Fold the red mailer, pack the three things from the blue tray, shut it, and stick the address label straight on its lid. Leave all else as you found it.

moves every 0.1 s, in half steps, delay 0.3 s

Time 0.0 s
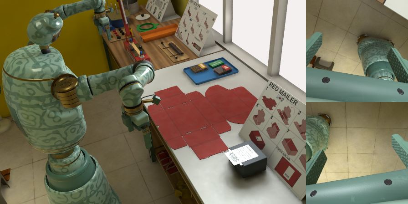C535 R460691466500600499556500417110e467659535 L398692708499600500556501417110e328648697

hold
R497494499 L497492499
R497480499e491466504 L497478499e498484496
R497468499e486448507 L497468499e500474496
R497470499e487454506 L499470498e502472495
R500482500e492472506 L500484500e503486496
Re496486504 L503496501
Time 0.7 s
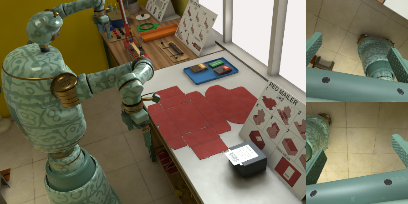C535 R460687466500600499556500417110e465653535 L398687708499600500556500417110e328645696

R503500501
R499500498
hold
hold
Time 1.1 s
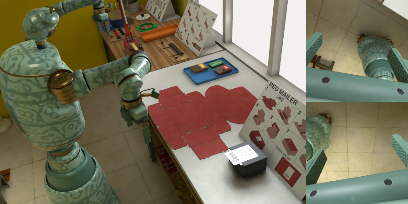C535 R460685466500600499556500417110e464649536 L398686708499600500556501417110e328643696

B501500499
B503498497
B506496494
B509495491
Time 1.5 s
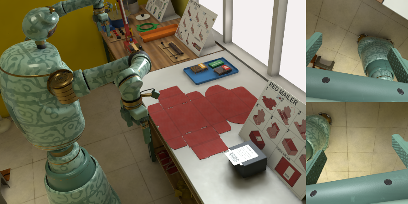C535 R460685466500600499556500417110e464649536 L398686708499600500556501417110e328643696

B512493487
B514491484
B517490482
B520488480
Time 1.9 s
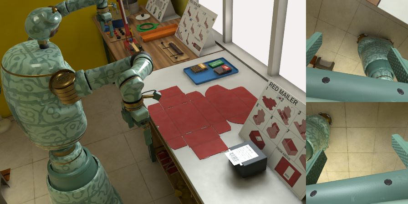C535 R462685463500600499554499416110e468649533 L407686706499600500554500416110e337643696

B521487477
B523486475
B524485474
B525484474
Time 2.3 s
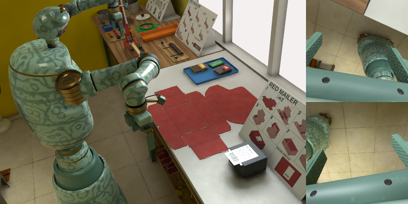C535 R466685456500600499548500412110e476649525 L426686702499600500548501412110e355643696

B526484473
B526484472
B525484473
B525484474
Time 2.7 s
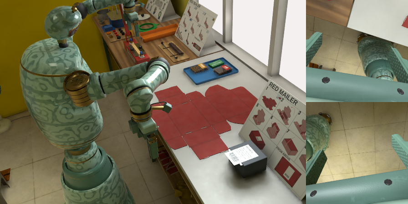C535 R469685447500600499542500409110e483649517 L447686696499600500542501409110e373643695

B524485474
B522486476
B521487478
B519489480
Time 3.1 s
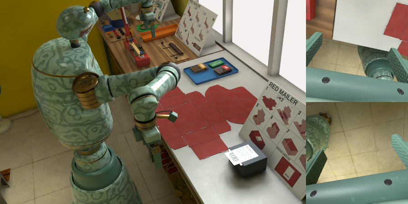C535 R473685437500600499534500406110e492649505 L471686686499600500534501406110e398643692

B517490482
B514491485
B511493488
B509495491
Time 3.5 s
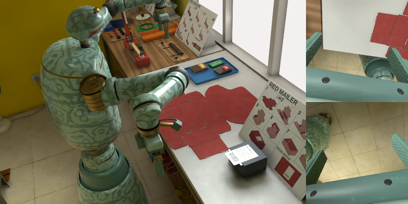C535 R475685428499600499527500404110e500649493 L492686677499600500527501404110e422643687

B506497494
hold
hold
hold
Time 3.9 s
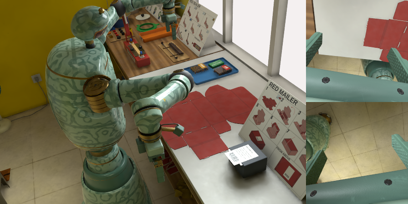C535 R476685424499600499524500403110e503649489 L500686672499600500524501403110e430643685

hold
hold
hold
R495498498
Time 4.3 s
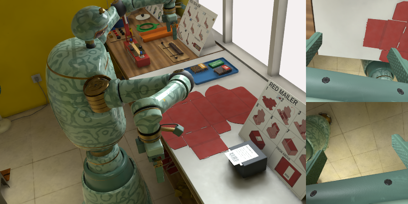C535 R475685424499600499524500403110e503649489 L500686672499600500524501403110e430643685

R491500496497500504500
R488500495497500508500
R483498493496502511500
R477498489493502513500
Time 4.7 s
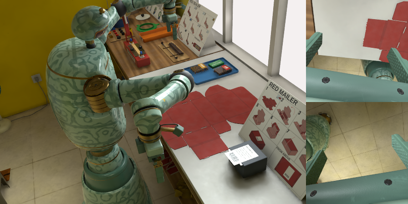C535 R475685424498600499524499403110e503650488 L500686672499600500524501403110e430643685

R469498487490500516500e503536492
R466494486489500519500e501542488
R463492485491502522500e500542487
R459488485488502526500e497546486
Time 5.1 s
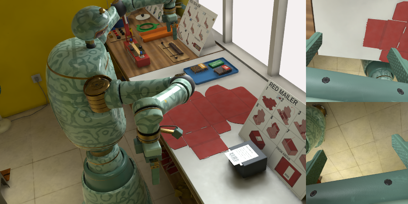C535 R470685422488599494524497403110e504655487 L500686672499600500524501403110e430643685

R455484482488502529500e497552486
R453478483485502532500e494554483
R452472484484502535500e490560480
R453466486483502538500e485564479
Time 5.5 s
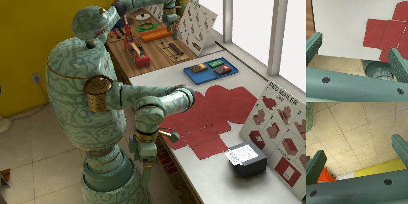C535 R461682418469594485524492403110e503665484 L500686672499600500524501403110e430643685

R451458487482500540500e479566477
R454450489481500543500e476568474
R462442495480502546500e470570472
R468436498480502548500e464570469
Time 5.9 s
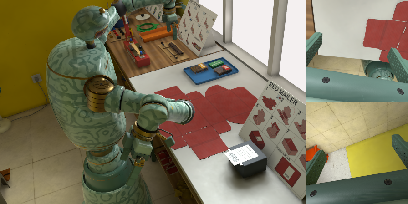C535 R452675415447581475525487404110e501675481 L500686672499600500524501403110e430643685

R475430504479502551500e457570468
R485424510478502554500e451568464
R496420515477502556500e445564463
R511420521476502559500e438560462
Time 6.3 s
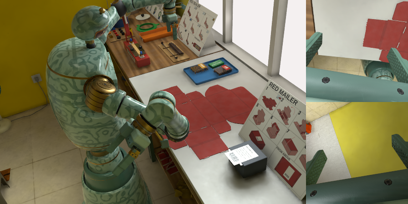C535 R444660414420548464531481407110e492694472 L500686672499600500524501403110e430643685

R524420530475502562500e433556460
R538424539473502563500e427550456
R553434547473504563500e421542455
R565444554472504565500e417534455
